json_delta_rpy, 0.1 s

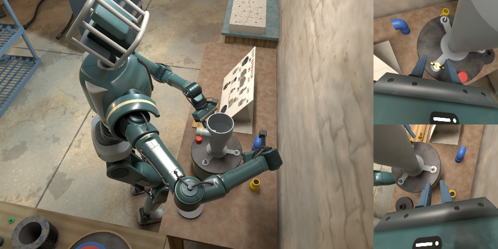R 456 -370 254, 7 58 -81, 99 -12 0, 21. L 398 -146 181, 28 -57 -77, -90 -44 -1, 44. Base. Camera 37 -843 1198, 19 59 -78, 95 -33 -1

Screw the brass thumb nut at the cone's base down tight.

{"left": {"position": {"x": 0.2, "y": 5.6, "z": -0.8}}}
